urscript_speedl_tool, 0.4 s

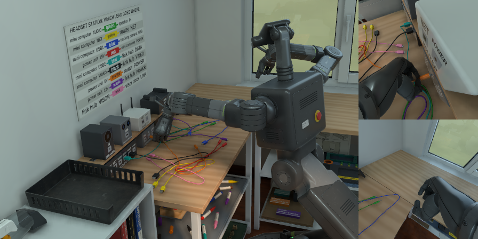R 361 639 2068, -40 91 8, 20 0 98, 6, tips 17 32 107, 18 62 108, 7 43 74, -10 40 66, -21 39 60. L -164 885 1906, -27 89 37, 34 -28 90, 0, tips 15 -38 107, 19 -53 109, 6 -44 68, -10 -41 60, -21 -40 55. Base. Camera 907, -2 38 92, 100 6 0

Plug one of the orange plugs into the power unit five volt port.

speedl(in_tool([0.000, 0.000, 0.000, 0.00, 0.00, 0.00]), a=5) # right
rq_move(238) # right
set_thumb([0.000, 0.000, 0.000]) # right
set_index([0.000, 0.000, 0.000]) # right
set_middle([0.000, 0.000, 0.000]) # right
set_ring([0.000, 0.000, 0.000]) # right
set_little([0.000, 0.000, 0.000]) # right
speedl(in_tool([0.006, 0.004, -0.009, 0.00, 0.01, 0.00]), a=5) # left
rq_move(255) # left
set_thumb([0.000, -0.009, -0.007]) # left
set_index([0.002, 0.007, -0.006]) # left
set_middle([0.000, 0.000, 0.003]) # left
set_ring([0.000, 0.000, 0.000]) # left
set_little([0.000, 0.000, 0.000]) # left
set_base([0.000, 0.000, 0.000])
